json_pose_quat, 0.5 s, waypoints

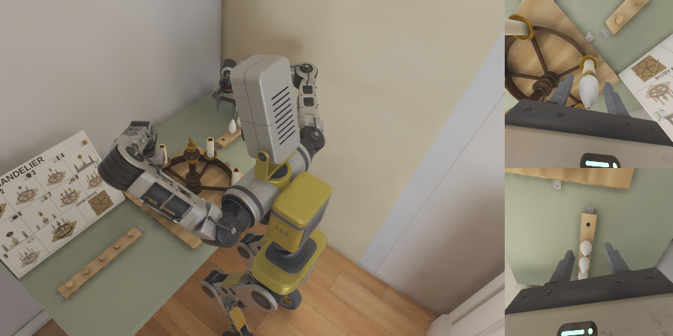R 470 -310 165, 0 1 -100, 94 34 1, 56. L 420 153 189, 0 0 -100, 83 55 0, 56. Base. Camera -284 627 1147, 36 -57 -74, -79 -61 8
{"right": {"position": [0.470, -0.310, 0.165], "rotation": [0.002, -0.574, -0.818, -0.004], "gripper": 0.056}, "left": {"position": [0.420, 0.153, 0.189], "rotation": [0.001, 0.473, 0.881, -0.001], "gripper": 0.056}, "base": [0.000, 0.000, 0.000]}

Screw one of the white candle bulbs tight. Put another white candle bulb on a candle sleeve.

{"right": {"position": [0.466, -0.349, 0.128], "rotation": [0.001, -0.575, -0.818, -0.002]}, "left": {"position": [0.420, 0.153, 0.186], "rotation": [-0.001, 0.472, 0.881, -0.001]}}
